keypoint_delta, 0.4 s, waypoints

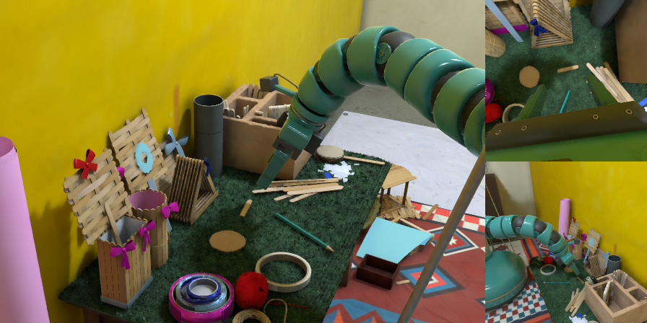R 67 567 1010, -42 90 12, 28 0 96, 74. Camera 659, 1 48 88, 100 -3 0

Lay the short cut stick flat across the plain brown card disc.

R500518500500499500500499500
